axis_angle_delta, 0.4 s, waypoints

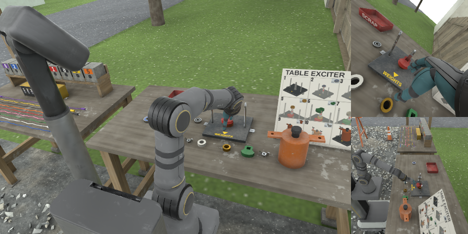R 494 -48 929, -1 18 -98, 100 -1 -1, 69, tips 13 -1 104, 20 80 105, 6 80 105. Base. Camera -332 -270 1532, 73 41 -54, 41 -90 -13

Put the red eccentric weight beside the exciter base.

position: 8.4 1.8 4.5; rotation: 1.00 -0.02 0.00 12.2; gripper: 6.9; thumb: 0.0 0.1 0.0; index: 0.0 0.0 0.0; middle: 0.0 0.0 0.0
base: 0.0 0.0 0.0
